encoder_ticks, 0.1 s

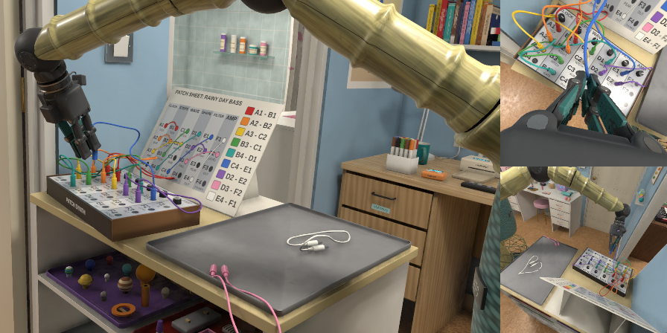R joints 122 -4 -12 55 -17 -75 108, 953 -363 978, -14 -47 -87, -96 28 0, 6. Torso joints 535. Base. Camera 329 594 1217, 25 -94 -23, -96 -27 8
3436,2008,1913,2677,1851,1199,3272,6,535,0,0,2048

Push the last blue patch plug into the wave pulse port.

3365,2010,1918,2586,1830,1155,3311,0,536,0,0,2048
